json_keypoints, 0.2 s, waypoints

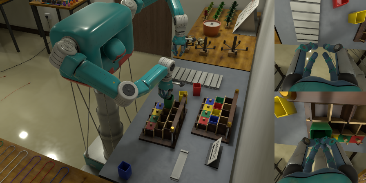R 374 60 137, -3 4 -100, -58 -81 -2, 1, tips 0 -7 121, 7 0 122, 0 8 122, -7 0 122. L 326 382 227, -1 0 -100, 80 -60 0, 23, tips 0 18 123, 18 0 123, 0 -18 123, -18 0 123. Base. Camera 784 -948 1045, -39 67 -62, 88 47 -5
{"right": {"points": [377.5, 54.9, 257.3, 380.3, 68.6, 137.6, 367.9, 51.4, 137.3], "thumb": [0.0, -7.1, 120.9], "index": [7.3, 0.0, 122.2], "middle": [0.0, 7.5, 122.1], "ring": [-6.6, 0.0, 122.2]}, "left": {"points": [327.2, 382.2, 347.4, 343.6, 368.9, 227.3, 309.2, 394.8, 227.4], "thumb": [0.0, 18.4, 123.4], "index": [17.7, 0.0, 123.2], "middle": [0.0, -18.1, 123.2], "ring": [-18.1, 0.0, 123.3]}, "base": [0.0, 0.0, 0.000]}

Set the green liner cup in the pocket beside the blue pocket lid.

{"right": {"points": [375.9, 52.9, 255.0, 379.5, 66.1, 135.4, 367.7, 50.0, 134.9], "thumb": [0.0, 15.9, 102.8], "index": [-29.7, 1.0, 81.2], "middle": [0.0, -30.0, 83.4], "ring": [30.4, 1.0, 83.2]}, "left": {"points": [328.4, 381.8, 347.5, 342.5, 369.0, 227.2, 308.9, 394.3, 227.9], "thumb": [0.0, 17.9, 123.6], "index": [18.1, 0.0, 123.3], "middle": [0.0, -18.7, 123.2], "ring": [-17.8, 0.0, 123.4]}, "base": [0.5, 0.0, 0.001]}
